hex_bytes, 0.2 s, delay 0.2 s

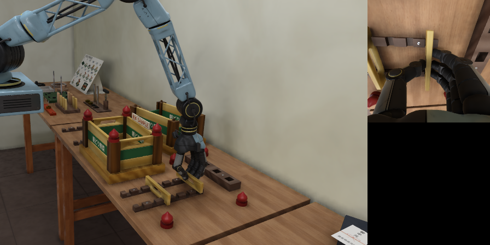R 64 589 1214, 7 100 5, 83 -9 56, 7, tips 0 -17 175, 30 13 178, 0 13 177, -30 13 178. Base. Camera 648, 2 30 95, 100 -7 0

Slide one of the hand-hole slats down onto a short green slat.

96C9026FC8127DC92EFFF800800800800800800800800800800800800800800800
